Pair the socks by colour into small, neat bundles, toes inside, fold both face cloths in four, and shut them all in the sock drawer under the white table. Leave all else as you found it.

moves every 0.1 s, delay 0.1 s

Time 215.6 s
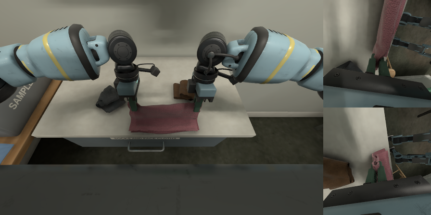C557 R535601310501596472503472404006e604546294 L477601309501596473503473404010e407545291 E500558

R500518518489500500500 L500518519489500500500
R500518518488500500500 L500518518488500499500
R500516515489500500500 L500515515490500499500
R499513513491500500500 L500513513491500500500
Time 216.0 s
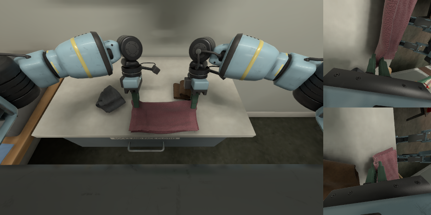C558 R535608318501590457503457410006e596552296 L477609317502590457503457410009e415551293 E500558

R499509509493500500500 L500510509493500500500
R500507506495500500500 L500507506496500500500
L499503503498500500500
hold
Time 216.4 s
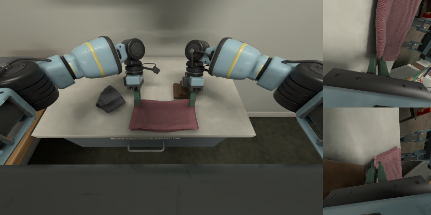C558 R535613323501585447503447415006e588555298 L477613321502585447502447415006e423555295 E500558

hold
hold
hold
R500499499500500500510 L500499499500500500508
R500498497500500500517 L500498497500500500516e498496501
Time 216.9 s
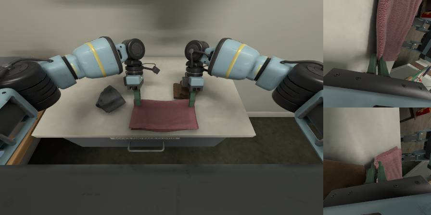C557 R535613323501585447503447415006e588555298 L477614321502585447502447415006e423555295 E500558

R500497496 L500497496
R500497496 L500497497
R500496499 L500496499
R500495502 L500495502
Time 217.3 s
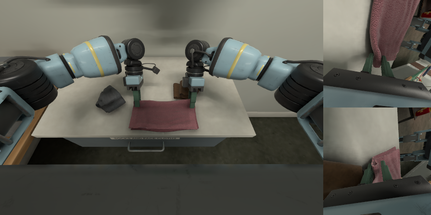C557 R535612321501585447503447415023e589555298 L477613320502585447502447415022e422554295 E500558

R500493505501499500500 L500493505501499500500
R500490507502497500500 L500490507502498501500
R500485510503496499500 L500484510504496501500
R500482512504495500503 L500481512506495500503
